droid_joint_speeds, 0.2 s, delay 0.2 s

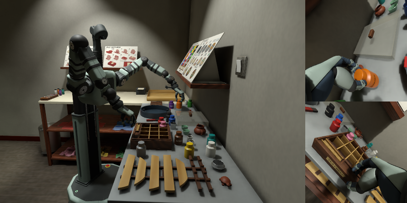R joints 155 18 -5 133 -9 8 -40, 438 -209 907, -2 0 -100, 91 42 -2, 29, tips 12 18 104, 20 60 105, 5 60 105, -8 34 55. L joints 153 54 -9 90 10 -17 -61, 515 489 905, 1 -1 -100, -99 10 -1, 25, tips 13 -18 105, 20 -56 106, 5 -55 105, -8 -34 52. Torso joints 668. Base. Camera 967 -995 1282, -42 87 -25, 90 44 1

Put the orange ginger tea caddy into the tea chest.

[0.04, 0.11, -0.15, -0.06, -0.04, -0.10, -0.16, 0.64, 0.000, 0.000, 0.000, 0.000, 0.000, 0.000, 0.000, 0.000, 0.000, 0.000, 0.000, 0.000, 0.21, -0.30, 0.19, 0.55, 0.18, 0.27, 0.40, 0.87, 0.000, 0.000, 0.000, 0.000, 0.000, 0.000, 0.000, 0.000, 0.000, 0.000, 0.000, -0.009, 0.000, 0.000, 0.000, 0.00]
